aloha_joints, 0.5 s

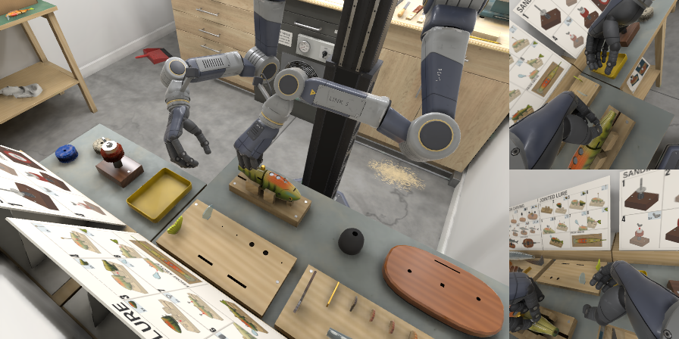R joints 48 9 -26 91 57 -75 -7, 481 -181 987, 0 75 -67, 100 0 0, 38, tips 15 20 124, 21 73 125, 4 73 125, -13 74 121, -28 76 110. L joints 14 49 -88 96 23 -78 56, 413 -62 971, -9 6 -99, -90 42 10, 0, tips 15 -39 125, 16 -54 126, 7 -43 74, -10 -40 66, -21 -39 59. Torso joints 726. Base. Camera 878 237 1569, -56 -35 -75, -55 84 2
[0.240, 0.858, -1.544, 1.675, 0.408, -1.357, 0.979, 0.00, 0.015, -0.039, 0.125, 0.016, -0.054, 0.126, 0.007, -0.043, 0.074, -0.010, -0.040, 0.066, -0.021, -0.039, 0.059, 0.843, 0.156, -0.459, 1.590, 0.999, -1.314, -0.131, 0.40, 0.015, 0.020, 0.124, 0.021, 0.073, 0.125, 0.004, 0.073, 0.125, -0.013, 0.074, 0.121, -0.028, 0.076, 0.110, 0.726, 0.000, 0.000, 0.000]

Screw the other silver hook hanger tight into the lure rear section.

[0.219, 1.080, -1.546, 1.430, 1.209, -1.134, -0.333, 0.00, 0.017, -0.053, 0.119, 0.019, -0.041, 0.122, 0.007, -0.043, 0.069, -0.010, -0.040, 0.061, -0.020, -0.039, 0.056, 0.844, 0.155, -0.459, 1.593, 0.999, -1.315, -0.130, 0.40, 0.015, 0.020, 0.124, 0.021, 0.073, 0.125, 0.004, 0.073, 0.125, -0.012, 0.073, 0.121, -0.028, 0.076, 0.110, 0.726, 0.000, 0.000, 0.000]
